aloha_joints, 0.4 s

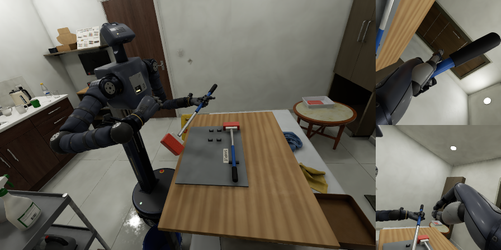R joints 9 70 0 100 164 -72 -61, 416 -282 1285, -7 87 -49, 31 48 82, 0, tips 15 39 125, 17 52 126, 6 44 74, -10 41 66, -22 39 59. L joints -2 13 -28 119 116 31 60, 536 129 1176, 68 -11 73, -73 -5 68, 0, tips 65 -97 78, 22 -39 62, 5 -40 54, -12 -39 51, -29 -46 65. Torso joints 838. Base. Camera 839 -859 1583, -38 77 -51, 92 36 -14
[-0.037, 0.225, -0.496, 2.075, 2.028, 0.538, 1.051, 0.00, 0.065, -0.097, 0.078, 0.022, -0.039, 0.062, 0.005, -0.040, 0.054, -0.012, -0.039, 0.051, -0.029, -0.046, 0.065, 0.163, 1.222, -0.003, 1.745, 2.863, -1.258, -1.065, 0.00, 0.015, 0.039, 0.125, 0.017, 0.052, 0.126, 0.006, 0.044, 0.074, -0.010, 0.041, 0.066, -0.022, 0.039, 0.059, 0.838, 0.000, 0.000, 0.000]

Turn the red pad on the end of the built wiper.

[-0.066, 0.222, -0.359, 1.997, 2.141, 0.451, 1.305, 0.00, 0.064, -0.096, 0.080, 0.022, -0.041, 0.058, 0.005, -0.044, 0.053, -0.012, -0.041, 0.047, -0.029, -0.046, 0.063, -0.162, 0.889, 0.324, 1.802, 2.703, -1.205, -1.060, 0.00, 0.018, 0.062, 0.115, 0.021, 0.028, 0.115, 0.006, 0.044, 0.071, -0.010, 0.041, 0.063, -0.021, 0.039, 0.056, 0.836, 0.000, 0.000, 0.000]
